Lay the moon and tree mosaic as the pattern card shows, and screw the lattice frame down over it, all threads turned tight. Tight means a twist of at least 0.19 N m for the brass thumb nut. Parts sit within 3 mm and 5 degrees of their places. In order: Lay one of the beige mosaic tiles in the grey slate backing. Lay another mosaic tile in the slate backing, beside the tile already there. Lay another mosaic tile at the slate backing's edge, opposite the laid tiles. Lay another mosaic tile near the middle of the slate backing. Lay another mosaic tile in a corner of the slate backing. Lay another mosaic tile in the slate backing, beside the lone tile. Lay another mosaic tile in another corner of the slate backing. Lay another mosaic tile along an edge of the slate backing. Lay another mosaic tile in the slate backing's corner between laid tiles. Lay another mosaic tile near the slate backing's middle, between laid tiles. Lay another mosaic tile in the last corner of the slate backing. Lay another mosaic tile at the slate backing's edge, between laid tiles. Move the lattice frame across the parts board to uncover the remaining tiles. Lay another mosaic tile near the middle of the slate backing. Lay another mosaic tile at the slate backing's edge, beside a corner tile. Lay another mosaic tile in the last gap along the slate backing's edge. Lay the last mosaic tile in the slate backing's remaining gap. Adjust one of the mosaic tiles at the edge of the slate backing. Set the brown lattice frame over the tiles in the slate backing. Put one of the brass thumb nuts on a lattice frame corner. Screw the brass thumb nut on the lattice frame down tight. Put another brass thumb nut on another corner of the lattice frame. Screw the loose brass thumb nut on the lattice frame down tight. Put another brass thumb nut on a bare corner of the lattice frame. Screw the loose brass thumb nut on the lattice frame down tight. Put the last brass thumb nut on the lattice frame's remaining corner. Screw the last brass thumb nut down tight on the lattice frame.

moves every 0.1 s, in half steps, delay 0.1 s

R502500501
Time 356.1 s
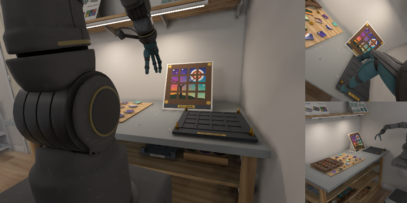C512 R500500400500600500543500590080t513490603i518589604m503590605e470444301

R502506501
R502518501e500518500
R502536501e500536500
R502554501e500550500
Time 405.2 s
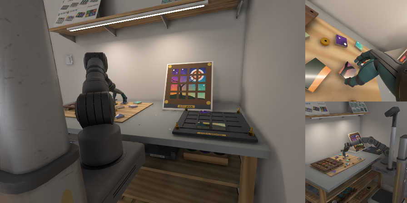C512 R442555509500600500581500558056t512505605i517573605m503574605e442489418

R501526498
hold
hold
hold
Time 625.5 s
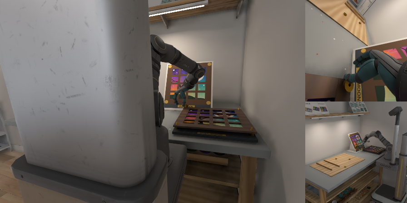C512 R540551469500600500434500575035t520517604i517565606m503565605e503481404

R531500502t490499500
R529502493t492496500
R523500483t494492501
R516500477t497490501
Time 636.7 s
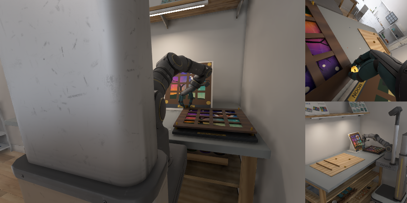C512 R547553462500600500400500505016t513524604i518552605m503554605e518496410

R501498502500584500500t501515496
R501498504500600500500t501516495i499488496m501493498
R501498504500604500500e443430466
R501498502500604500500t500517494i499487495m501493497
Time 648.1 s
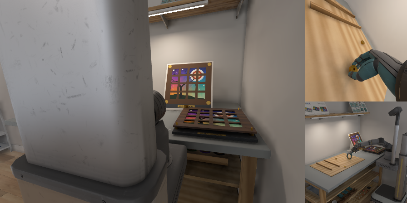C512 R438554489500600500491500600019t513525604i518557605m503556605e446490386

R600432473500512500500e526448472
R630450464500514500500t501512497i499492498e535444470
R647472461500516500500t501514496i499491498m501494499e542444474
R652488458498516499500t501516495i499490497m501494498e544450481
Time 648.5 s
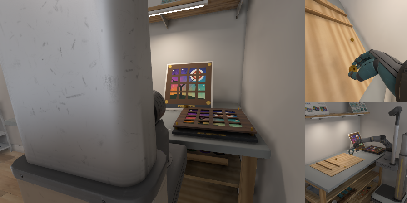C512 R455543484500600500498500600018t513525604i518557605m503556605e452480380

R654496458498516499500e547454488
R654500458498516499500e552460491
R652500458498518499500e555464496
R652500458500518500500e556468499
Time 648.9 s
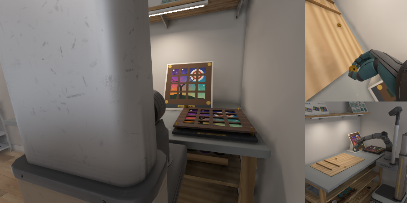C512 R482542476499600500508500600018t513525604i518556605m504556605e461472378

R652500458500518500500
R652500458500518500500
R652500458498516499500
R650500457499516498500e556486517
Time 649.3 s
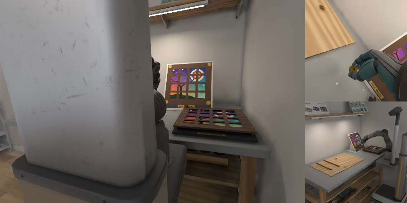C512 R508543468499600500519500598018t513525604i518556605m504556605e472467379

R652500458499516498500e552494522
R652500460501518498500e550500528
R652498460500518500500e553504535
R650500459500518500500e553510541
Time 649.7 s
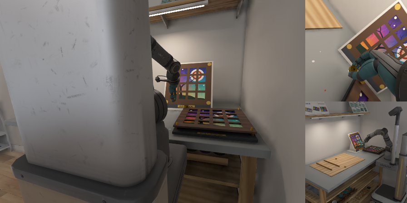C512 R535543461500600500528500596018t513525604i518556605m504556605e482466383

R650500459500518500500e555516548
R652500458500516500500e559524551
R652500458501516498500e567530553
R652500458501518498500e573536551
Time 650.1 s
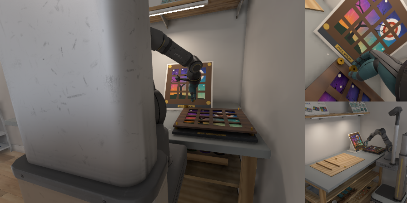C512 R561543453499600500538501593018t513525604i518556605m504556605e492470392

R650500457501518498500e581542546
R652500458500518500500e591548541
R652500458500516500500e599554533
R648500459501516498500
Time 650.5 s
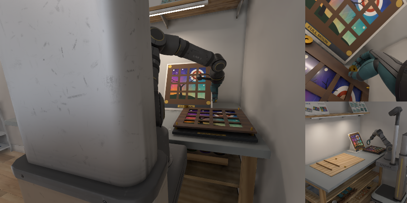C512 R587543445499600499547501588018t513525604i518556605m504556605e508478400

R623500465501514498500
R595500472501512498500
R554500483
hold
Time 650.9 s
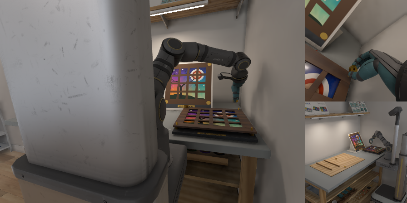C512 R608543439499600499554501584018t513525604i518556605m504556605e522486400

R506498500t501511497i499493498m500496498
hold
hold
R496516499
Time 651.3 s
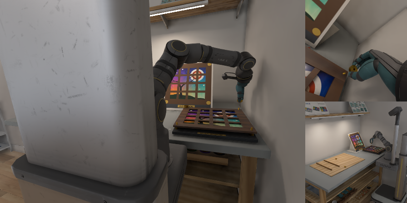C512 R610543439499600499555501584018t513525605i517556605m503556605e522486400

R495532497
R495538497
R499532498
R498522499
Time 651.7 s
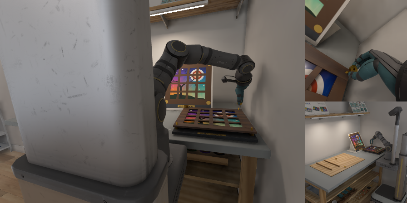C512 R609548438500600499555501584018t513525605i517556605m503556605e522487401

R500518500
R500514500
R500512500500508500500
R500508500500546500500e464506526
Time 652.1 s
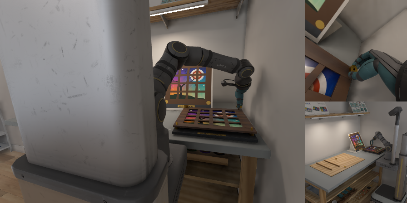C512 R609551438500600499555501584019t513525605i517556605m503556605e522487401

R502504501499590502500e433518548
R502502501500622500500t500512496
R502500501500632500500t501514496i500492498m501496499
R502500501501634498500t501515495i500491497m501495499e446608570
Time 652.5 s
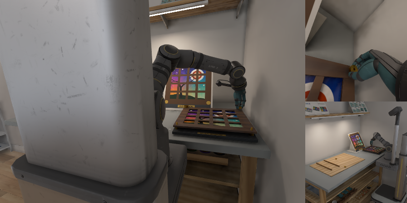C512 R609552438498600500589502545018t512525604i517556605m503555604e511493411

R502500501499628498500t502516495i499490497
R502500501499592496500
R502500501499548498500
R501500498
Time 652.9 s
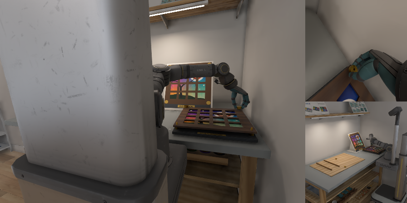C512 R609552438499600501598501479018t511525604i517556605m504555605e508508418

hold
hold
hold
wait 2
R501502498
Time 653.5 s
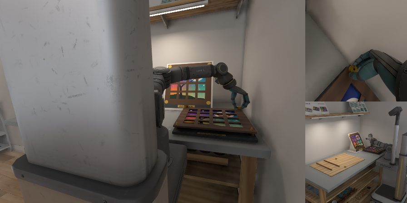C512 R609552438499600501597501476018t512525604i517556605m504555605e509508418

hold
Rt504516495
hold
hold
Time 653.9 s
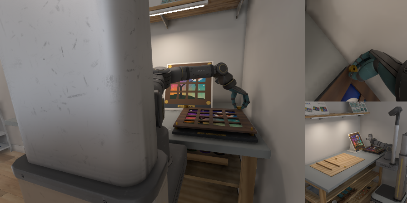C512 R609552438500600501597501476018t513525604i517556605m504555605e509508418

Rt501508498i500495499m500498499
Rt499500500i500499500m500501500
Rt499499500i500501500
Rt499499500i500502500m500502500
Rt499498500i500502500m500503500
Rt500498500i500503500m500503500
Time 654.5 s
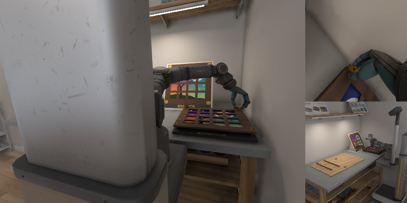C512 R609552438499600501597501476023t512522605i517558605m504557605e509508418

Rt500491499i500508500m500508500
Ri500507500
Rt500494500i500503500
Rm499502500
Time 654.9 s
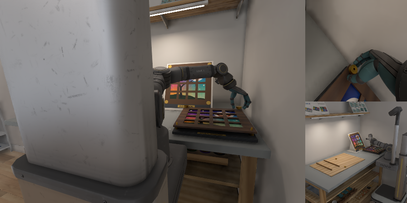C512 R609552438499600501597501476038t512514604i517565605m504565605e509508418

hold
hold
R500498500500476500500
R497498503498432499500i500501500
R495498503499392498500e497406464
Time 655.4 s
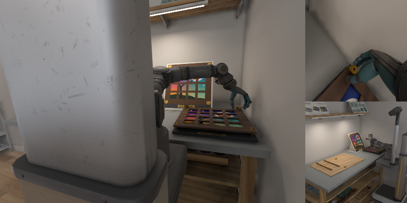C512 R609552438499600501600501490038t512514605i517565605m503565605e508505417

R496500501501372498500
R499500498501368498500
R502496501501366498500e585434423
R503492511498390493500
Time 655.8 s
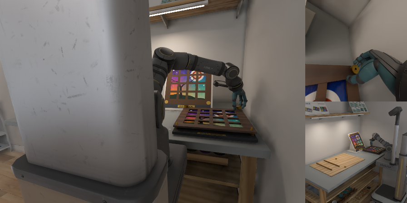C512 R608553438500600499577501563039t512514605i517565605m503565605e515488405

R505490528491432487500
R502494538487472480500
R498496539484494475500
R502498532487500478500
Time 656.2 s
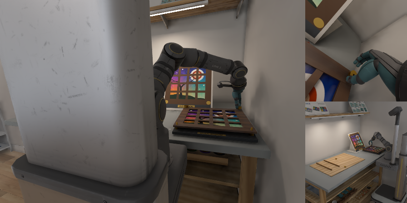C512 R609551443511599493555500583043t512509605i517565605m503565605e518488404

R507500527492500485500t501505499
R518500519t501506499
R524500511t499507499
R527500501t498507499
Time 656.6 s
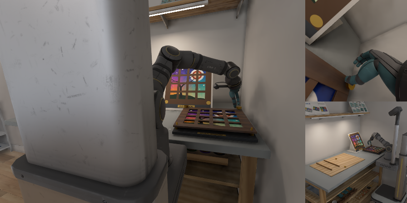C512 R611551447517598489555500584041t516511604i517565605m503565605e518491406

R527500493t496507500
R525502484t494505500
R519502476t492501500
R509500473t493497500
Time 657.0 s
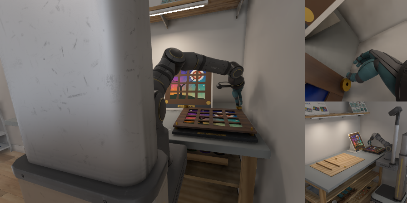C512 R615551446517598490555499584031t515522603i517565605m503565605e521492406

R501500471t493494501
R493502473t495490501
R485502477t498488502
R477502486t501486502
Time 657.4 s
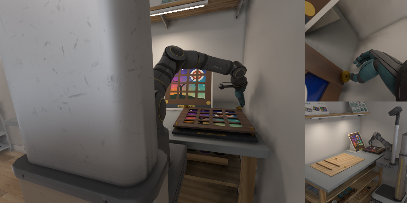C512 R615551442517598490555499584032t507521603i517565605m503565605e520490404

R475502493t504487501e476490504
R474502503t507490501
R478500513t508494500
R485500519t507499500
